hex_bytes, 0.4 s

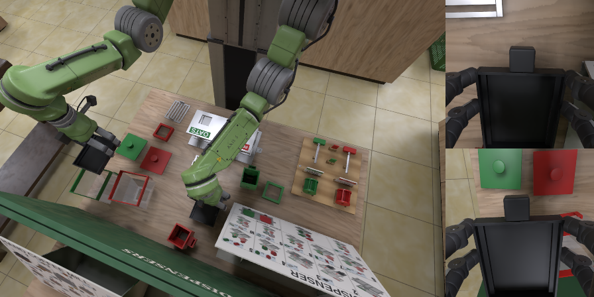R -400 571 274, 0 100 0, 93 0 -36, 83, tips 18 -51 146, 18 48 146, -18 49 146, -18 -50 146. L -72 742 136, 0 100 0, 94 0 -35, 83, tips 18 50 146, 18 -48 147, -18 -48 146, -18 51 146. Base. Camera 1575, -3 91 40, 100 4 0

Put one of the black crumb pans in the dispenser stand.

8008008008008008007548008008008008008008008008008008008009358196417E07EB81C75B800800800800800800800800800800800800800800800
